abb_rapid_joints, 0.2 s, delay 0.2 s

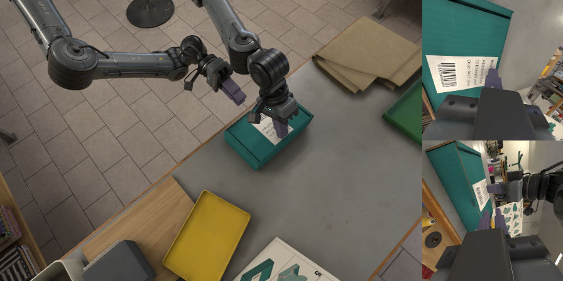R joints 77 12 -121 92 54 -79 -22, 624 15 111, 98 0 -17, 17 0 98, 14. L joints 62 -17 -12 34 21 -72 90, 774 39 83, 44 0 -90, 90 0 44, 0. Torso joints 272. Base. Camera 901 -282 722, -35 22 -91, 65 76 -6
T_ROB_R: MoveAbsJ [76.7,11.7,-121.4,91.9,54.2,-79.3,-22.4], vmax, fine, tool0;
T_ROB_R: g_MoveTo 14.1;
T_ROB_L: MoveAbsJ [62.2,-17.2,-11.8,34.3,20.9,-72.3,89.6], vmax, fine, tool0;
T_ROB_L: g_MoveTo 0.0;
Set_torso [272.1];
Set_base [0.0,0.0,0.0];

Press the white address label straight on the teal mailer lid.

T_ROB_R: MoveAbsJ [89.4,17.4,-138.1,105.8,66.7,-83.6,-20.7], vmax, fine, tool0;
T_ROB_L: MoveAbsJ [52.4,-14.2,-19.5,53.9,25.4,-82.8,88.4], vmax, fine, tool0;
Set_base [-0.1,0.0,0.0];
